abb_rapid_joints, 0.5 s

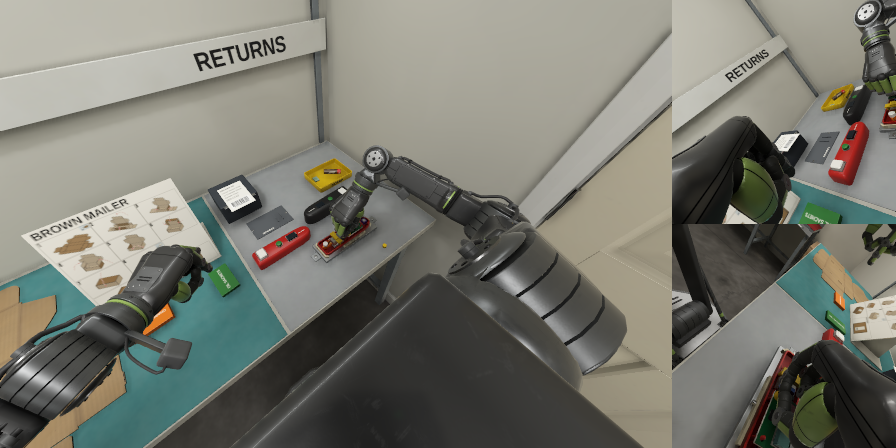R joints 15 56 -15 94 95 -88 -81, 375 -326 39, 0 3 -100, -6 100 3, 0, tips 18 40 104, 21 50 105, 7 44 67, -10 41 60, -21 41 54. L joints 45 45 -62 136 23 -52 44, 404 16 181, 34 -35 -88, -63 61 -48, 0, tips 21 -44 80, 17 -47 124, 6 -44 74, -10 -40 66, -22 -38 60. Torso joints 451. Base. Head -39 52. Camera 77 -46 594, 49 -39 -78, -62 -78 0
T_ROB_R: MoveAbsJ [15.2,55.7,-15.1,93.9,95.3,-88.2,-80.6], vmax, fine, tool0;
T_ROB_R: g_MoveTo 0.0;
T_ROB_R: Set_thumb [17.9,39.9,104.1];
T_ROB_R: Set_index [20.6,50.3,105.2];
T_ROB_R: Set_middle [6.8,43.9,67.1];
T_ROB_R: Set_ring [-9.8,41.1,59.8];
T_ROB_R: Set_little [-21.4,40.8,54.1];
T_ROB_L: MoveAbsJ [44.8,45.4,-62.1,136.0,22.9,-52.3,44.0], vmax, fine, tool0;
T_ROB_L: g_MoveTo 0.0;
T_ROB_L: Set_thumb [21.0,-43.8,80.4];
T_ROB_L: Set_index [17.3,-47.4,124.4];
T_ROB_L: Set_middle [6.1,-43.5,74.1];
T_ROB_L: Set_ring [-10.1,-40.2,66.1];
T_ROB_L: Set_little [-22.1,-38.5,59.9];
Set_torso [450.7];
Set_base [0.0,0.0,0.0];
Set_head [-38.5,51.6];

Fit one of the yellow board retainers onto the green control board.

T_ROB_R: MoveAbsJ [15.0,56.0,-15.1,94.6,95.5,-88.5,-79.9], vmax, fine, tool0;
T_ROB_R: Set_thumb [18.6,48.7,101.5];
T_ROB_R: Set_index [20.5,42.7,102.7];
T_ROB_R: Set_middle [6.8,44.5,63.2];
T_ROB_R: Set_ring [-10.7,43.0,56.0];
T_ROB_R: Set_little [-21.5,41.2,51.4];
T_ROB_L: MoveAbsJ [44.8,45.3,-62.1,136.0,23.0,-52.4,44.0], vmax, fine, tool0;
T_ROB_L: Set_thumb [21.2,-44.3,80.5];
T_ROB_L: Set_index [17.0,-48.1,124.9];
T_ROB_L: Set_middle [6.0,-43.3,74.3];
T_ROB_L: Set_ring [-10.1,-40.3,66.0];
T_ROB_L: Set_little [-22.3,-39.0,60.7];
Set_base [0.1,0.0,0.0];
